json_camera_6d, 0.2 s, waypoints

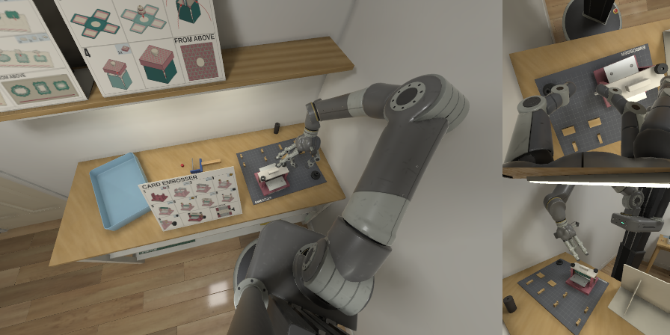R 256 -14 911, -3 77 64, -100 -5 1, 36, tips 0 -31 175, 30 124 157, 0 29 178, -30 125 157. Base. Head 20 61. Camera 979, 0 -49 -87
{"arm": {"position": [0.256, -0.014, 0.911], "rotation": [-0.035, 0.636, -0.771, -0.999, -0.048, 0.006], "gripper": 0.036, "thumb": [0.000, -0.031, 0.175], "index": [0.030, 0.124, 0.157], "middle": [0.000, 0.029, 0.178], "ring": [-0.030, 0.125, 0.157]}, "base": [0.000, 0.000, 0.000], "head": [0.353, 1.058]}

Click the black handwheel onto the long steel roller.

{"arm": {"position": [0.341, -0.015, 0.948], "rotation": [0.149, 0.456, -0.877, -0.984, 0.152, -0.088], "gripper": 0.036, "thumb": [0.000, -0.031, 0.175], "index": [0.030, 0.124, 0.158], "middle": [0.000, 0.028, 0.178], "ring": [-0.030, 0.125, 0.156]}, "base": [0.000, 0.000, 0.000], "head": [0.352, 1.058]}
